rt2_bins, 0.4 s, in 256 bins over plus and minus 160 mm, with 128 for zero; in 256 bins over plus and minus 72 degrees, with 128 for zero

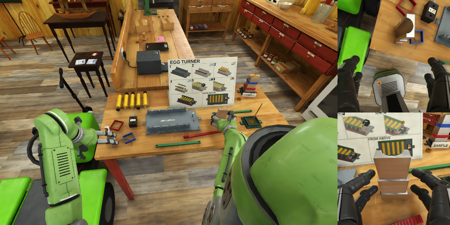R 466 -597 59, 77 -50 -41, -55 -84 0, 69, tips 18 -43 147, 18 42 147, -18 43 147, -18 -42 147. L 562 37 136, 19 -25 -95, -16 -96 22, 126, tips 18 74 147, 18 -74 147, -18 -74 147, -18 74 147. Base. Camera 102 -42 733, 59 -34 -73, -50 -86 0

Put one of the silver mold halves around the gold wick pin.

0 128 128 128 128 128 128 150 128 136 128 128 120 128 128 120 128 128 136 128 128 128 128 128 128 128 0 128 128 128 128 128 128 128 128 128 128 128 128 128 128 128
